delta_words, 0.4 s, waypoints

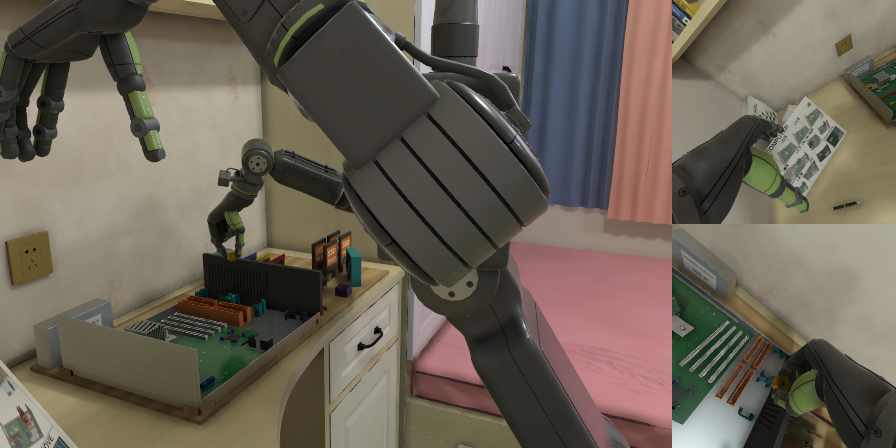R -234 377 1235, 16 98 -8, -89 18 42, 9, tips 15 30 124, 17 63 125, 6 45 62, -10 43 56, -22 42 51. L -208 57 500, 0 100 2, 96 0 -27, 96, tips 15 12 123, 21 -106 124, 4 -106 125, -13 -107 122, -28 -104 102. Base. Camera 531, 0 25 97, 100 1 0

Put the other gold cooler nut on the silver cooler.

R left 59 down 34 near 105 ccw 18 close 9t504521493i502479492m500499501r500500500l500500500 L right 0 B500500500
